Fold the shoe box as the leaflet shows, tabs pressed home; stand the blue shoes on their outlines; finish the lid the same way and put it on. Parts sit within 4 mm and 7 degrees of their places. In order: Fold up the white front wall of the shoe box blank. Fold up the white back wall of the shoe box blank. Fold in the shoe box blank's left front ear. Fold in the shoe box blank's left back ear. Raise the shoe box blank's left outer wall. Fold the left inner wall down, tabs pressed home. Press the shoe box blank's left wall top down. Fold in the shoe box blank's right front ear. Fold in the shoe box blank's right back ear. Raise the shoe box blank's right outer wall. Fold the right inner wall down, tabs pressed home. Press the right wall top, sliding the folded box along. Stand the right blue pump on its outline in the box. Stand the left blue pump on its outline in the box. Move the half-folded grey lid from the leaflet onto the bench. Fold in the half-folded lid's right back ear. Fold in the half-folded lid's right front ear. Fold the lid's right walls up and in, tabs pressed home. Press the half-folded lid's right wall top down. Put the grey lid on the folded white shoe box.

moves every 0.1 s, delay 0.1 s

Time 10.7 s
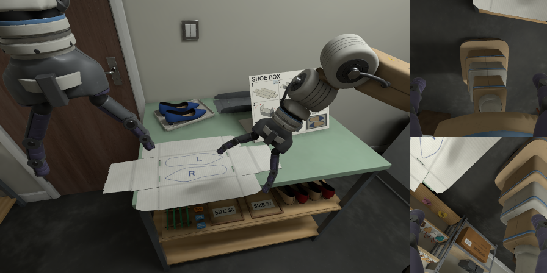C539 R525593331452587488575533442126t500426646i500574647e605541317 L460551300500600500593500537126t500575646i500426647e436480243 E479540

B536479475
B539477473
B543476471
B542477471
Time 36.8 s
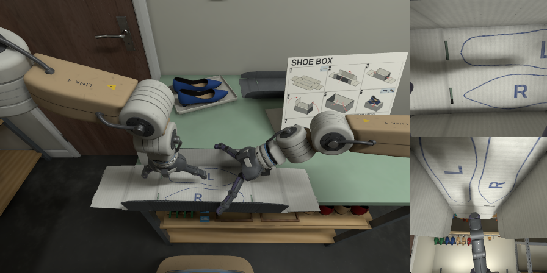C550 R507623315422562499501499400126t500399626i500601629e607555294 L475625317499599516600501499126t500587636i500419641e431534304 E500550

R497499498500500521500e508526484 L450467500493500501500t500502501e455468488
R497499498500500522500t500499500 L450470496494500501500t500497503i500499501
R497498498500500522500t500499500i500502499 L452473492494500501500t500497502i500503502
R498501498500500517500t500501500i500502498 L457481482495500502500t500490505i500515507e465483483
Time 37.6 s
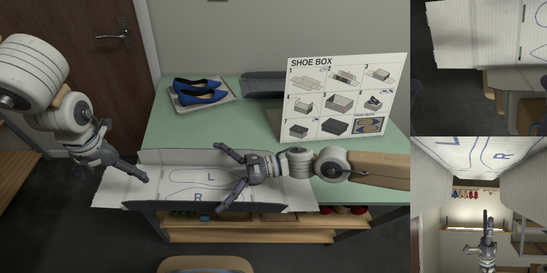C549 R506621316404526499501500400126t500399626i500602629e611569285 L440609304495600502600505499126t500580642i500423644e399515293 E500550

L472510462490499502500e479503489
L478511470490500501500
L489505485
R499510497
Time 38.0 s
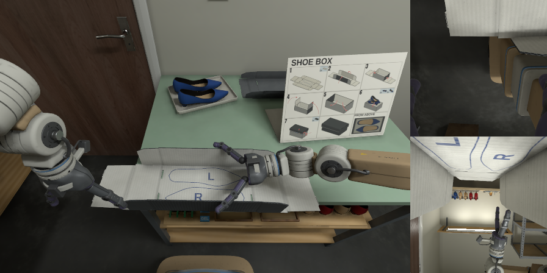C549 R506620316404527499501500400126t500399626i500603628e611569286 L431612290493599490600507499126t500581643i500421644e391515288 E500550

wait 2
Rt500499500
hold
L500500500
hold
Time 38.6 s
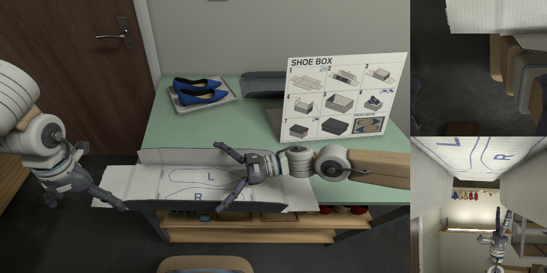C549 R506621316404528499501500400126t500398626i500603628e611569286 L430612290493599490600507499126t500581643i500421644e390516288 E500550

hold
Rt500501501
hold
Rt500502501 L500502499t500495502i500502501
L502521496504500500500t500492503i500507503
L503540495507500500500t500494503i500505503
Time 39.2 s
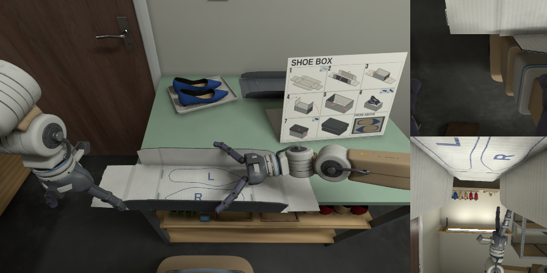C549 R506621316404528499501500400126t500398626i500603628e611569286 L430613290493599490600507499126t500580644i500421644e391516288 E500550

L504544504507500499500t500492503i500512504
L504535518506500499500t500499500i500503501
Ri500499500 L505520534t500498501i500507503
L509506545t500490503i500517504
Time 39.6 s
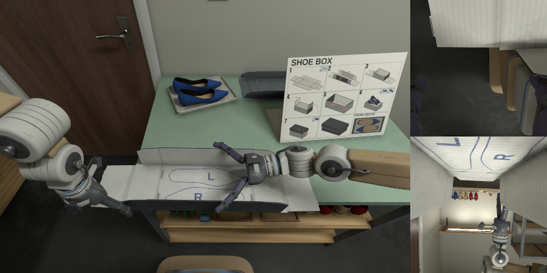C549 R506620316404528499501500400126t500399626i500603628e611569286 L432629293493600498600507499123t500571647i500431648e394529294 E500550

L522499544t500498501i500504501e526497513
Ri500503498 L535499535502500500500t500491502i500514502
Ri500504497 L548499518t500486501i500525501
Ri500504497 L555499500t500483501i500531501
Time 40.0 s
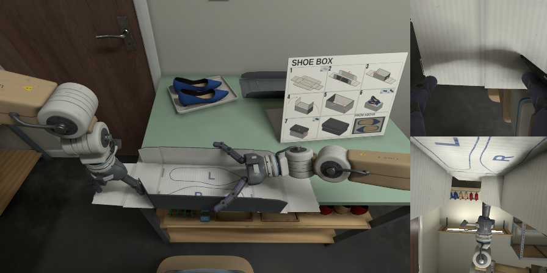C549 R506621316404528500501502400126t500399626i500600630e612569286 L440631310493600499600507499105t500562650i500440650e404529299 E500550

L551499479t500482499i500530497
L538499467t500518495i500475495
L522499472t500527493
L505497491t500515495i500490496
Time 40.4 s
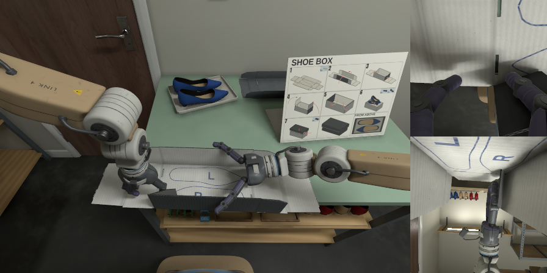C549 R505621316404528500501502400126t500399626i500603628e611569285 L459631304493600500600507499062t500546650i500467651e420531303 E500550

L490491512t500502495i500497497
Ri500499501 L478483527t500501496i500496498
L466478526
L460476519t500499500i500496499
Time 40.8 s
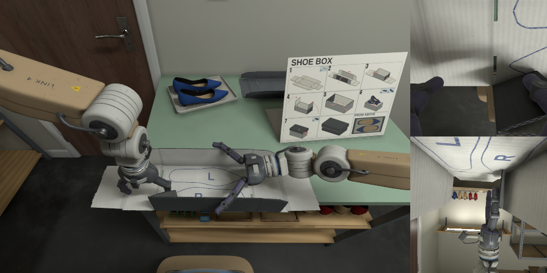C549 R505621316404528499502502400126t500399626i500604627e611569286 L457628307493600500600507500099t500562644i500447647e418529303 E500550

Ri500498501 L463475519t500495503
Rt500500501i500498502 L471474524t500493503i500501500e481480489
Ri500498501 L478473533t500491503i500506501
L484475541t500496501i500502500
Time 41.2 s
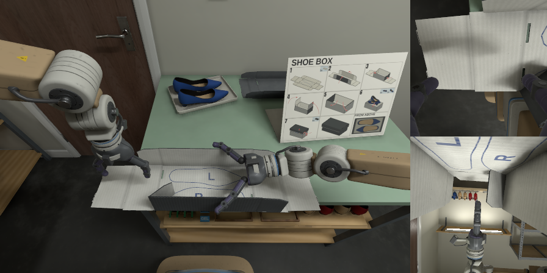C549 R506621316404528499502502400126t500398626i500602629e611569286 L443618317493600500600507499101t500560645i500442646e405521298 E500550

Rt500501501 L490484547t500496501i500510501
L494495550t500490501i500519500
Rt500502501i500502498 L496504547t500501500i500498500
L497512540
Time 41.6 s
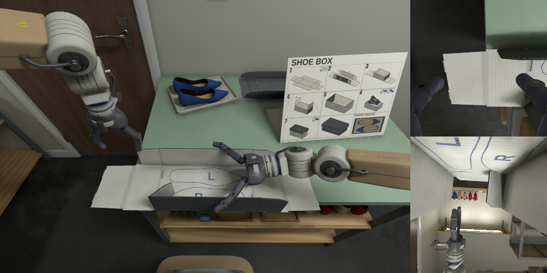C549 R505621316404528499502502400126t500397626i500600630e611569286 L437611336493600500600507499082t500552647i500453647e410519299 E500550

Rt500502501i500503498 L498529524
Ri500504497 L499544506501500500500
L498543486e490531502
L497532471e476520498
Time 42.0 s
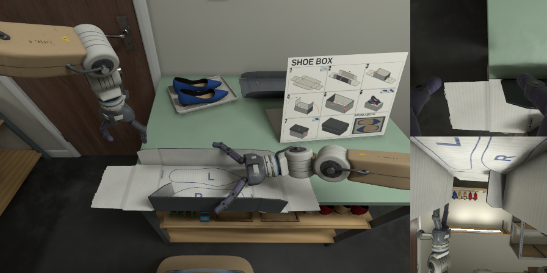C550 R505621316404528499502502400126t500399626i500603628e611569286 L436622347493600499600507499093t500556646i500446647e419528303 E500550

L500517457504500500500
L508506450506500500500
L523500454507501500500
L536499464507501500500
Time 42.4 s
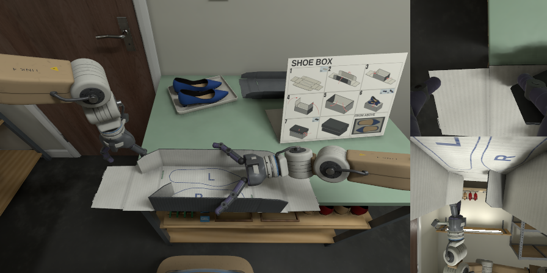C549 R505621315404528499502502400126t500399626i500603628e611569285 L437632332493600504600507500094t500556646i500445647e407533300 E500550

Ri500499500 L546499481507501500500
L550500497507501500500t500501500
Rt500500501 L546500516507501500500
L536499528507501500500
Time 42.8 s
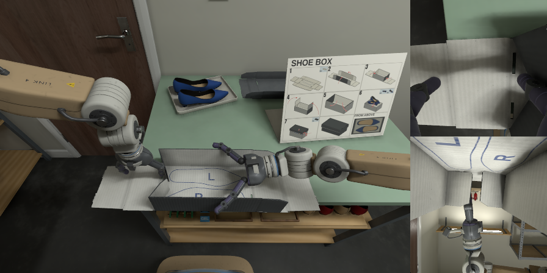C549 R505621316404528499502502400126t500399626i500601630e611569286 L455632324493599515600507500094t500556646i500445647e416534303 E500550

Rt500500501i500503498 L520499522505501499500
Rt500501501i500504497 L505499506503500498500t500500499i500501500
L492496486505496494500t500495500i500508500
L483492471508492489500t500488500i500517500
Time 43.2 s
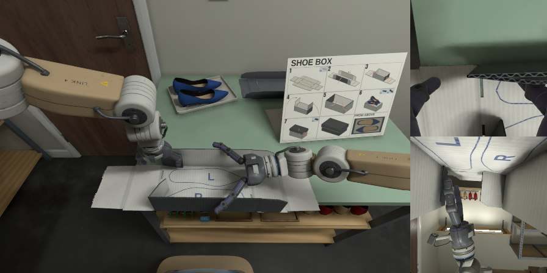C549 R505621316404528499502502400126t500397626i500603628e610569286 L464632332494597522600507499094t500555646i500445647e425535304 E500550

Rt500502501 L476490469509491486500t500478500i500530498e446498489
L471491475509490485500t500477498i500532495e442500483
Rt500502501 L471491485508490484500t500505500i500492500
L471491490507490484500t500511500i500483501
